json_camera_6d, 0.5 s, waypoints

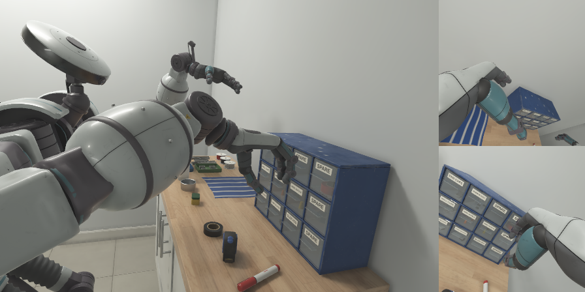R 125 85 652, 34 87 35, 89 -42 19, 46, tips 21 25 153, 30 91 154, 6 91 154. L 20 -257 1110, 36 61 -70, -86 -7 -51, 119, tips 21 14 152, 30 -130 154, 6 -130 154. Camera 1335, 8 -97 -23
{"right": {"position": [0.125, 0.085, 0.652], "rotation": [-0.308, -0.246, 0.919, 0.889, -0.417, 0.187], "gripper": 0.046, "thumb": [0.021, 0.025, 0.153], "index": [0.030, 0.091, 0.154], "middle": [0.006, 0.091, 0.154]}, "left": {"position": [0.020, -0.257, 1.110], "rotation": [0.363, -0.788, -0.497, -0.858, -0.074, -0.509], "gripper": 0.119, "thumb": [0.021, 0.014, 0.152], "index": [0.030, -0.130, 0.154], "middle": [0.006, -0.130, 0.154]}}

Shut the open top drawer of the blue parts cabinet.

{"done": true}
